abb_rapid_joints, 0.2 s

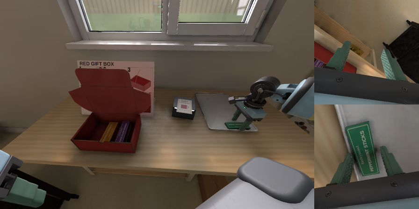R joints 125 98 -94 109 -92 86 -55, 373 -559 29, 0 -1 -100, 91 -40 0, 52. L joints 151 46 -86 132 -62 94 -93, 349 169 201, 0 0 -100, 0 100 0, 60. Torso joints 286. Base. Head -25 39. Camera 228 -36 437, 70 -33 -63, -42 -91 0
T_ROB_R: MoveAbsJ [124.6,98.0,-94.0,108.8,-91.7,86.4,-55.3], vmax, fine, tool0;
T_ROB_R: g_MoveTo 52.0;
T_ROB_L: MoveAbsJ [150.7,46.5,-86.4,132.2,-61.6,94.2,-92.6], vmax, fine, tool0;
T_ROB_L: g_MoveTo 60.5;
Set_torso [285.7];
Set_base [0.0,0.0,0.0];
Set_head [-25.0,39.1];

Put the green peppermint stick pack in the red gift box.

T_ROB_R: MoveAbsJ [123.9,97.9,-94.6,108.5,-91.9,85.2,-55.4], vmax, fine, tool0;
T_ROB_L: MoveAbsJ [150.7,46.3,-86.4,132.1,-61.6,94.2,-92.5], vmax, fine, tool0;
Set_base [-0.1,-0.1,0.0];
